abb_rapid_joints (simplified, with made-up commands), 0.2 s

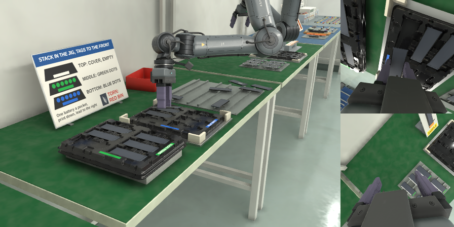R joints -2 0 28 124 2 -94 -2, 427 -459 228, 41 -23 -88, -46 -89 2, 94. L joints -27 -1 45 115 20 -94 -44, 112 564 73, -20 21 -96, 28 -92 -26, 37. Torso joints 549. Base. Camera -656 1433 481, 61 -71 -36, -76 -65 1
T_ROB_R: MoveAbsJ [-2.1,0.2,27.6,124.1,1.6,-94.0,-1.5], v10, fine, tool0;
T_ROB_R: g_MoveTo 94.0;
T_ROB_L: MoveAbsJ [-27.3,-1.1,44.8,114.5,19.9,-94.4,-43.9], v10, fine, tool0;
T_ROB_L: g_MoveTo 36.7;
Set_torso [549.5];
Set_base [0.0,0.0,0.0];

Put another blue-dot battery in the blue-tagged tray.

T_ROB_L: MoveAbsJ [-16.5,-3.6,53.9,109.8,16.7,-95.6,-55.4], v300, fine, tool0;
T_ROB_L: g_MoveTo 26.7;
Set_base [-0.1,0.0,0.0];
